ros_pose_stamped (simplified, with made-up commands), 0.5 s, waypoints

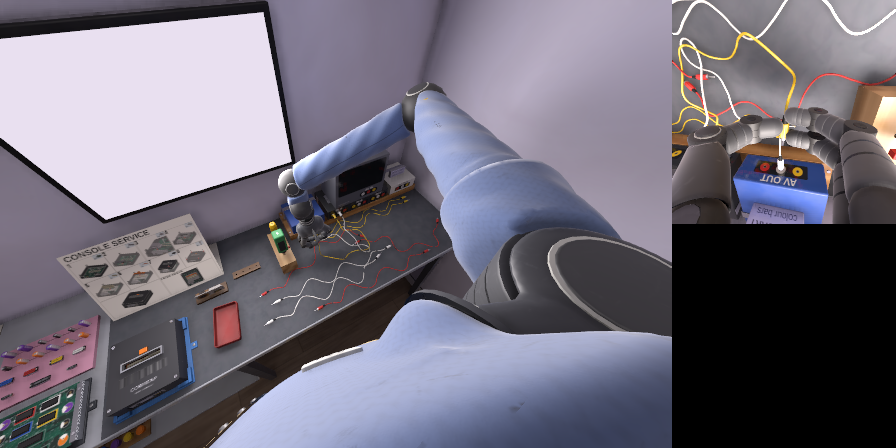R 654 -236 98, 5 -18 -98, 8 98 -18, 2, tips 0 -13 159, 15 10 161, -15 13 161. Base. Head -29 52. Camera 124 -45 927, 54 -29 -79, -48 -88 0
pose: {position: {x: 0.6538, y: -0.2360, z: 0.0981}, orientation: {x: 0.039, y: 0.995, z: -0.090, w: 0.030}}
gripper: {position: 0.0017}
thumb: {thumb_x: 0.0000, thumb_y: -0.0127, thumb_z: 0.1589}
index: {index_x: 0.0152, index_y: 0.0098, index_z: 0.1609}
middle: {middle_x: -0.0152, middle_y: 0.0133, middle_z: 0.1614}
base: {forward: 0.0000, left: 0.0000, turn_left: 0.000}
head: {pan: -0.500, tilt: 0.900}

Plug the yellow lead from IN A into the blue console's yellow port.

pose: {position: {x: 0.7211, y: -0.2164, z: 0.0710}, orientation: {x: -0.009, y: 0.996, z: -0.088, w: 0.033}}
gripper: {position: 0.0000}
thumb: {thumb_x: 0.0000, thumb_y: 0.0043, thumb_z: 0.1469}
index: {index_x: 0.0152, index_y: -0.0037, index_z: 0.1519}
middle: {middle_x: -0.0152, middle_y: -0.0033, middle_z: 0.1519}
base: {forward: 0.0000, left: 0.0000, turn_left: -0.001}
